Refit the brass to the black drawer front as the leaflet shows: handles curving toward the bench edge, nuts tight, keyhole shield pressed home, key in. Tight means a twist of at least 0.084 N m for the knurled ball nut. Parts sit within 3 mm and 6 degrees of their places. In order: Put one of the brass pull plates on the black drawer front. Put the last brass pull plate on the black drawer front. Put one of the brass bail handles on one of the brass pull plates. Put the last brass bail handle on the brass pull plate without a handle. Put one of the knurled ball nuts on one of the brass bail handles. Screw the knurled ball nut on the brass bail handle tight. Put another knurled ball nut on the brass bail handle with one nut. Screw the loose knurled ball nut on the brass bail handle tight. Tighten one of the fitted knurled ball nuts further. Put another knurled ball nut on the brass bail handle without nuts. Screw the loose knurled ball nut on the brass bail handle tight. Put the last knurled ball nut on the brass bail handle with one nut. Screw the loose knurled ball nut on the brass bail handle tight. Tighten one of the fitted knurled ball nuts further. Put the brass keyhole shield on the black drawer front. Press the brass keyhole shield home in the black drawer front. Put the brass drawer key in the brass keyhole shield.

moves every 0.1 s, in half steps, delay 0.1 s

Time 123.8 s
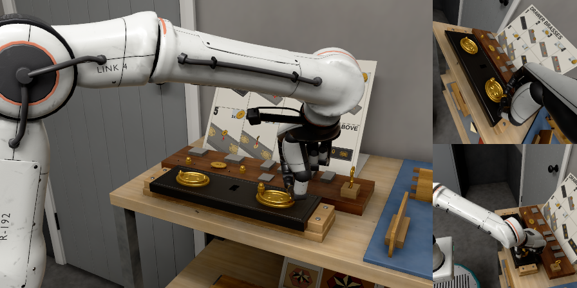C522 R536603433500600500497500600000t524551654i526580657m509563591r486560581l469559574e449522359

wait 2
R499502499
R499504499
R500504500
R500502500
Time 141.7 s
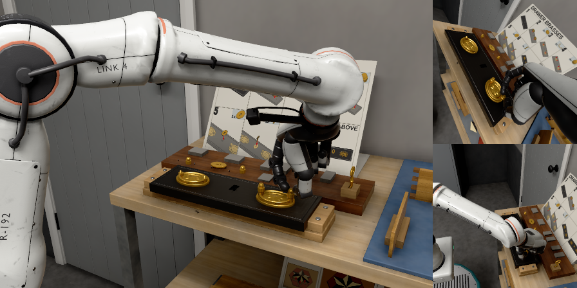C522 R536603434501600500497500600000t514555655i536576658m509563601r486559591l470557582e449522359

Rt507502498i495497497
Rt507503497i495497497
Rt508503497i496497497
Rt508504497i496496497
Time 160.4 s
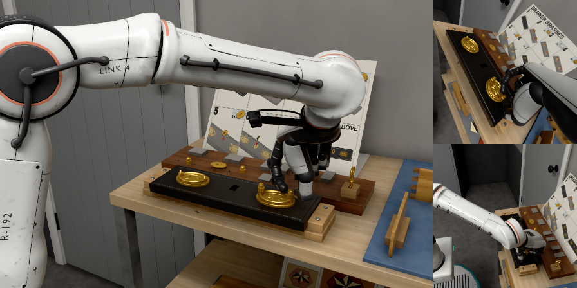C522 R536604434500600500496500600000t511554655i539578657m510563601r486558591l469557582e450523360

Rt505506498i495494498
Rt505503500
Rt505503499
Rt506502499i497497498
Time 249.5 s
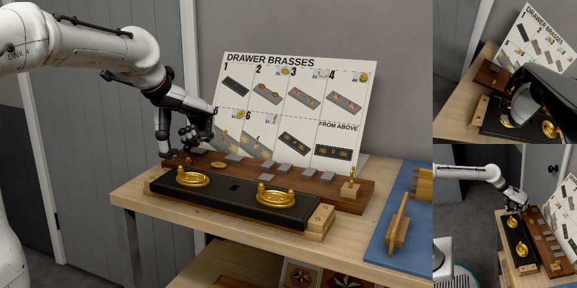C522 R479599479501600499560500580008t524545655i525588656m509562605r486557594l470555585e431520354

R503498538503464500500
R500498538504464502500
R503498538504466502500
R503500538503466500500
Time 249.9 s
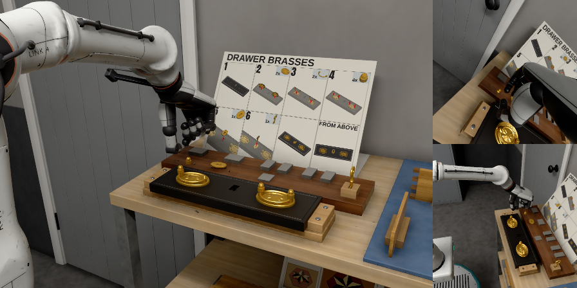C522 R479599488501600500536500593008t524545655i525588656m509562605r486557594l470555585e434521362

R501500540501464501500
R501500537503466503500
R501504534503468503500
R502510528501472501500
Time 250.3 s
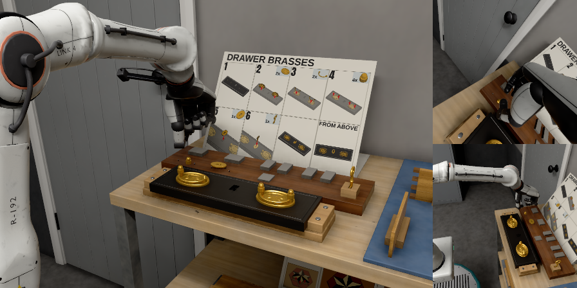C522 R479599497501600500511500599008t524545655i525588656m509562605r486557594l470555585e439523371

R501524516501484501500
R500530506
R499520499
R500506497
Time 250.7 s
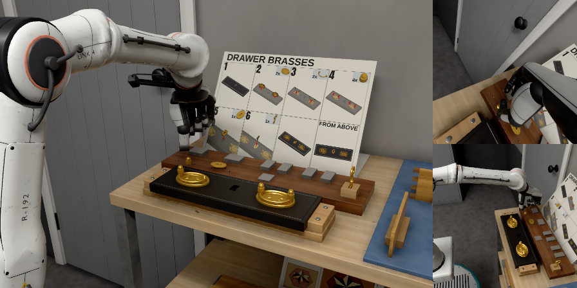C522 R479604500501600500501500600008t524545655i525588656m509562605r486557594l470555585e441524375

hold
hold
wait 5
R499496499
hold
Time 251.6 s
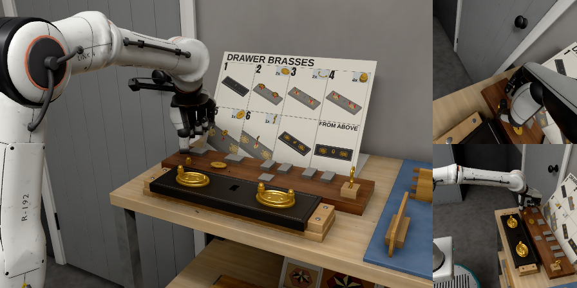C522 R479605500500600500501500600008t524545655i525588656m509562605r486557594l470555585e441524375

hold
R500498497
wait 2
R502498496500506500500
R502498493500512500500
R500496492501520499500
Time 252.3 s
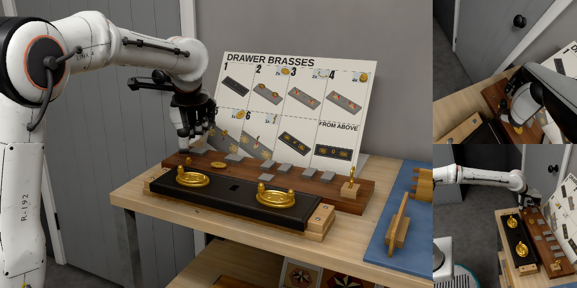C522 R479605500500600500505500600008t524545655i525588656m509562605r486557594l470555585e440523374

R500496489501528499500
R502498487500534500500
R502498487500534500500
R502498487499534499500
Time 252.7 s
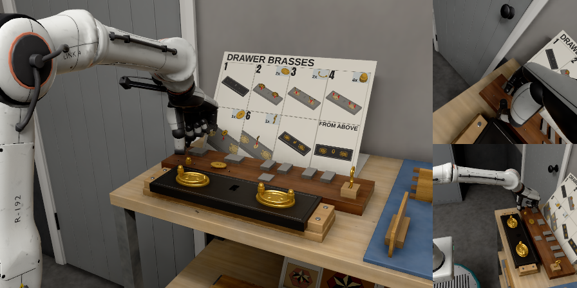C522 R480604497500600501529499596008t524545655i525588656m509562605r486557594l470555585e437522370

R502498487500534497500
R502498487500534497500
R502498487499534499500
R502498487499534499500
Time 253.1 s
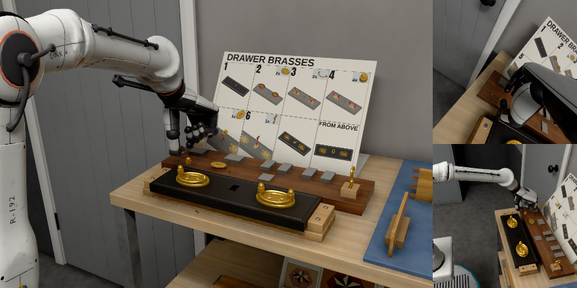C522 R480604495500600501553499585008t524545655i525588656m509562605r486557594l470555585e435522368

R502500487499534499500
R502498487499532499500
R503498489499530499500
R502498490499522499500
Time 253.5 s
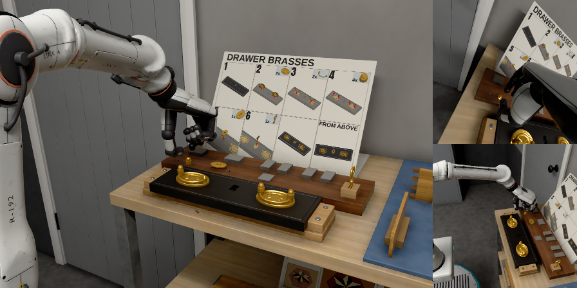C522 R481604493500600502572499569008t524545655i525588656m509562605r486557594l470555585e434521368

R502500493499514499500
R502498496499508499500
hold
hold
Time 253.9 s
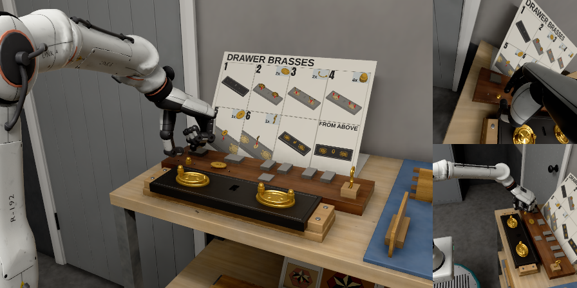C522 R481604492501600501577498564008t524545655i525588656m509562605r486557594l470555585e434522368

hold
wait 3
R501514507499500501500
R505528514
R505536512
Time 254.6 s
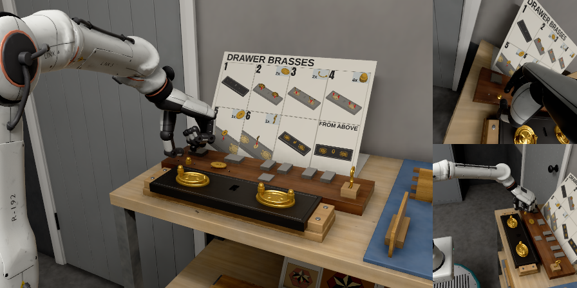C522 R481607494501600500577500564008t524545655i525588656m509562605r486557594l470555585e434522371

R501530504
R499518499
R500506497
hold
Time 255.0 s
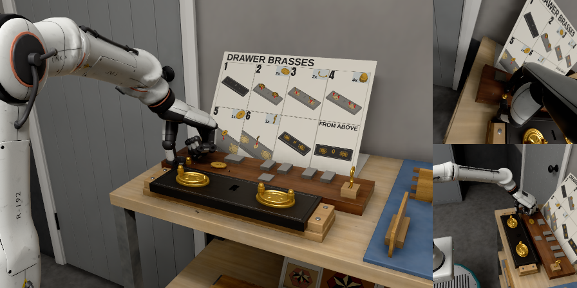C522 R482612495501600500577499564008t524545655i525588656m509562605r486557594l470555585e435523373

hold
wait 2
R500502497
hold
R500504497
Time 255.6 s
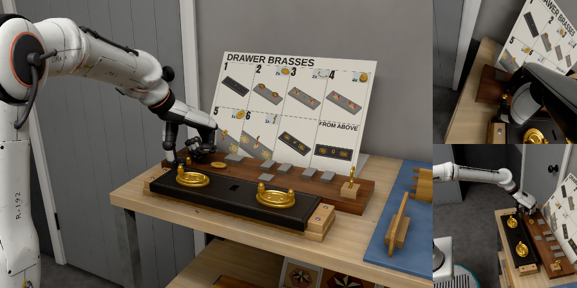C522 R482613495501600500577499564008t524545655i525588656m509562605r486557594l470555585e435523373

hold
R500498497
hold
hold
Ri499500501
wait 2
Rt500502500i500498500
Rt500505500i500495500
hold
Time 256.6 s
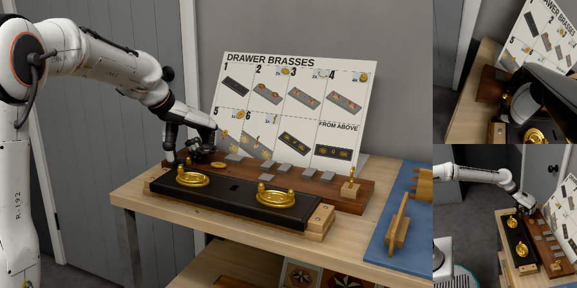C522 R482613495501600500577499564007t524546655i525587657m509562605r486557594l470555585e435523373

Rt500504500i500495500
Ri501495500
Rt500498500i500499500
Rt500500498i500498498m500500498r500500498l500500499
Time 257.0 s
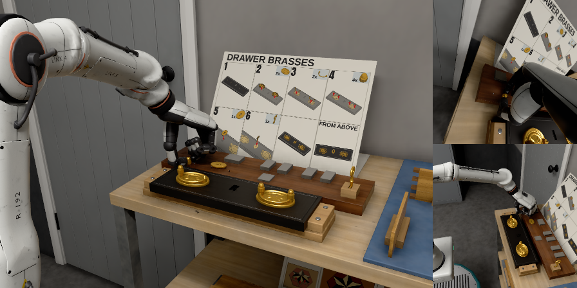C522 R482612495501600500577499564001t524550655i526582657m509562605r486557594l470555585e435523373

Rt500502498i500498498m500499495r500500496l501500496
Ri500498499r500500496
Ri500499500m500500495r500500496l501501496
Rm500500496r500501496
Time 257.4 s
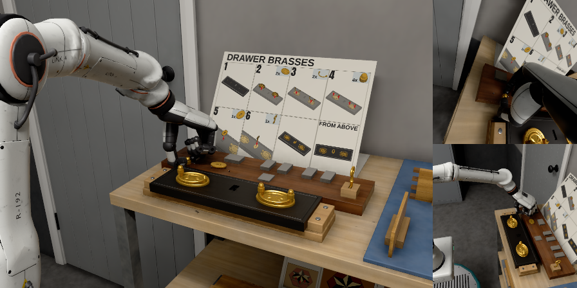C522 R482613495501600500577499564001t524549654i526581656m509561601r486557590l470555581e435523373

Rt501502500m500501497l500501498
Rr500502498
hold
R500484500
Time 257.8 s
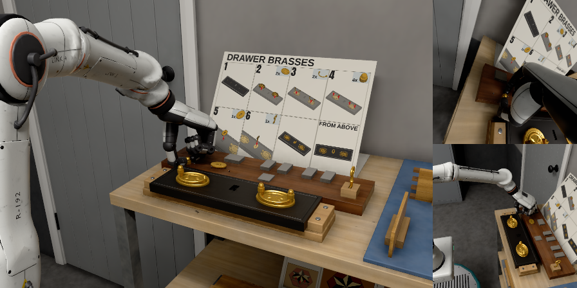C522 R482613495501600500577499564001t525550654i526582656m509562597r486558587l470557578e435523373

R501468499
R502452493500498500500
R502446487500496500500
R506456480500486500500
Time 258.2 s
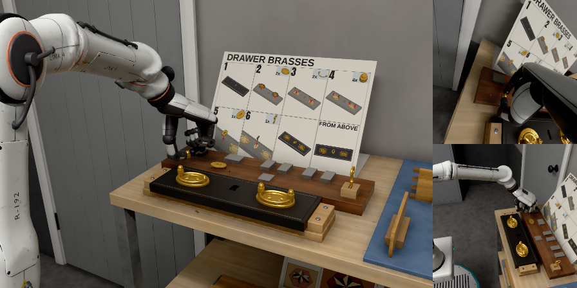C522 R482606494501600500576499564001t525550654i526582656m509562597r486559586l470557578e434522370

R510476469500476500500
R513494458500470503500
R516496453500466503500
R518498451501466501500t500503499i500497499m500500499r500500499l500500499
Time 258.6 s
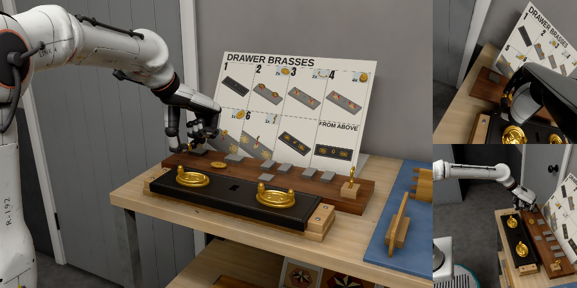C522 R484601487500600500563500578001t525550654i526582656m509562597r486559586l470557578e433520361

R515498451501468501500r500500498
R513498452500468500500m500500498r499501497l500501498
R516498453500468500500t501504499i501497499m500501497l501501498
R516498453499468501500m500501497r500501498l501501498
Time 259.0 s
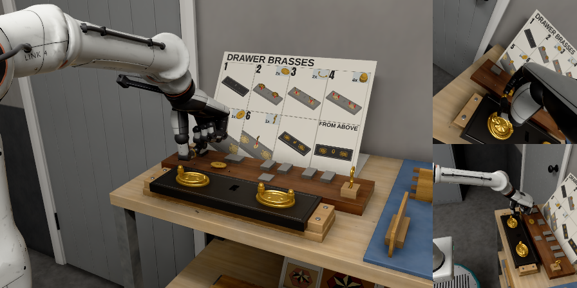C522 R487601477501600500541499591000t524550654i526581656m509562595r486559584l469558576e431520354

R516498453499468501500r500501498l501501498
R515500451499466501500i500496499m500500499
R513500452500466503500
R513498455500468503500
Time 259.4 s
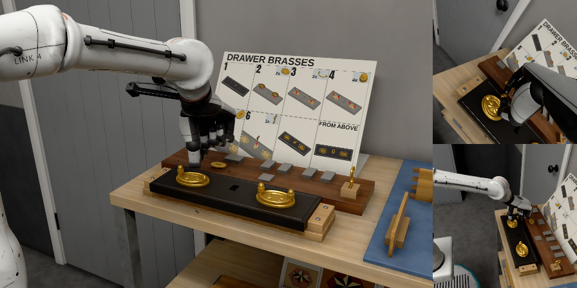C522 R490601467501600500517500599000t525550655i526581657m509563592r486560582l470559574e430520351

R515500457499470501500
R510506469499480501500
R506514483499488501500
R503514492
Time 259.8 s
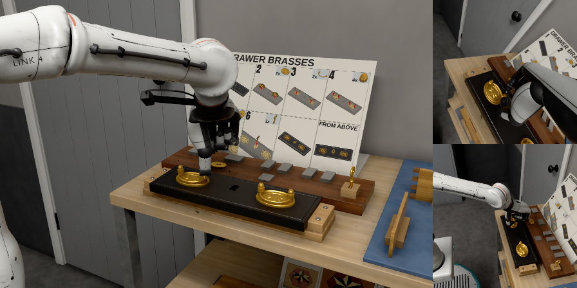C522 R493602459501600501498499600000t525550655i526581657m509563592r486560582l470559574e430520351

hold
Rt500502499i500498499m500500501r500500501l500499501
R499498499m500500502r500499502l500499502
Rm500499503r500499503
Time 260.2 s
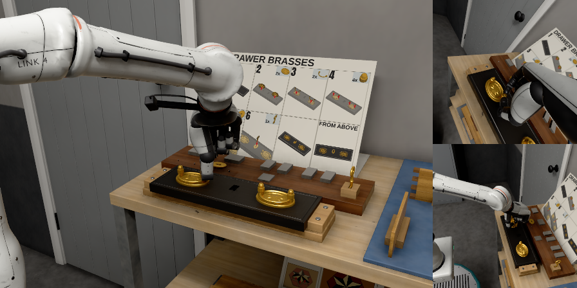C522 R493603459501600500497500600001t525550655i526581657m509563593r486560583l469558575e430520352

Rl501499502
hold
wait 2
R500502500
R500504500
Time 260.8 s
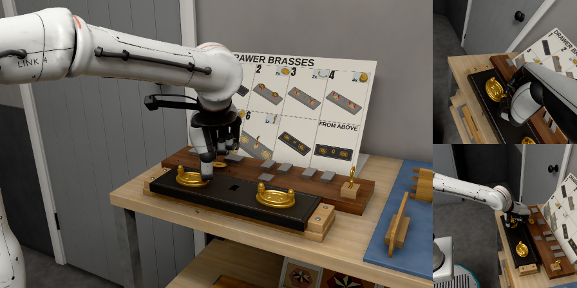C522 R493603459501600500497500600000t524550655i526581657m509562595r486559585l470557577e430520352

R499504499m500500502r500500501
R499504499
R500504500
hold
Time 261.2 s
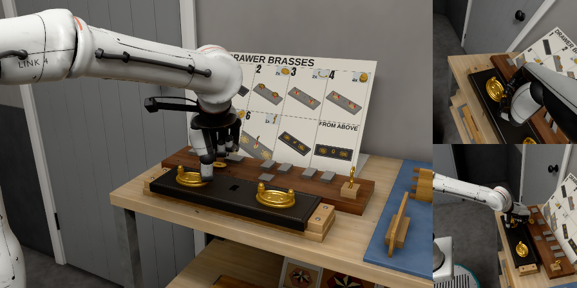C522 R493605459501600500497500600000t524551654i526581657m510562597r486559586l470557577e431520352

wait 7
Rt500501500
Rt500501500i500499500
Rt500499500i500501500
Rt500498500i500502500
Rt500497500i500503500
hold
hold
Rt500501500i499502500m500500503r500500503l500500502
R500496497t500501500m500499505r500498504l501498504
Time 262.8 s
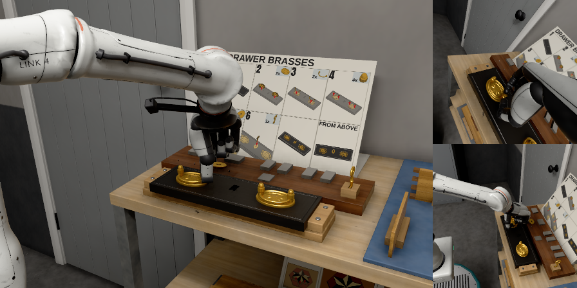C522 R493605459501600500497500600004t524547654i525585657m509562598r486559587l469557578e431520352

R500492497m500499505r500498505l501498504
R501490499m499500503r500499504l501499503
R500494500m499501503r500500503l500500502
Rr500500502l500500502
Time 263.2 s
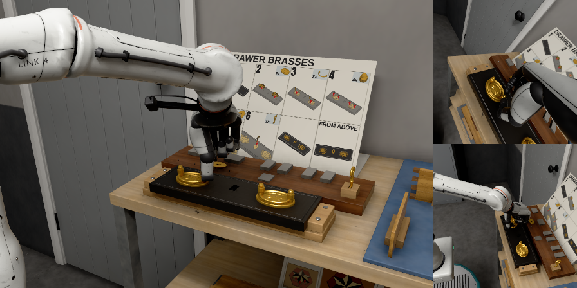C522 R493603459501600500497500600004t524548654i525586657m509561603r486557592l470555583e431520352

Rm500501502l500501502
hold
Rt500504500i501495499
Ri501494499m500500501
Rt500504500
